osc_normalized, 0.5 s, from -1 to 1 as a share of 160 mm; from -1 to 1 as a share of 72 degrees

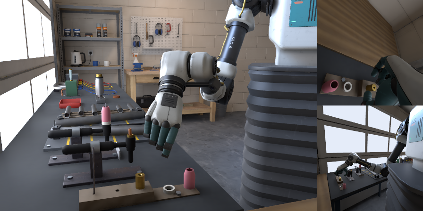R 523 -297 95, 8 -16 -98, 95 30 3, 21, tips 17 22 106, 17 72 107, 7 44 74, -10 41 66, -21 39 59. Base. Camera 1029 -102 320, -90 -38 -20, -38 92 0

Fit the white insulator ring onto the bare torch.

[0.000, 0.003, -0.325, -0.027, 0.023, 0.197, 0.54, 0.000, 0.000, 0.000, 0.000, 0.000, 0.000, 0.000, 0.000, 0.000, 0.000, 0.000, 0.000, 0.000, 0.000, 0.000, 0.000, 0.000, 0.000]
